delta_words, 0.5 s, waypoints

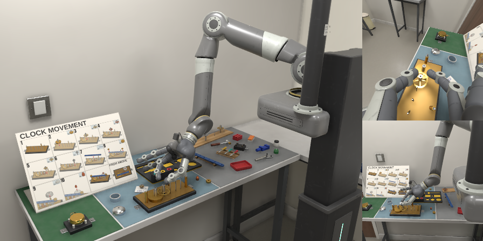R -65 641 1151, -53 57 -63, -78 -4 62, 19, tips 0 -22 176, 30 123 158, 0 20 178, -30 124 158. Camera 1599, 0 34 94, 100 0 0

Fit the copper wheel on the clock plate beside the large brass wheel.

R right 8 up 26 away 161 cw 33 open 1t500500500i500501499m500500500r500501499
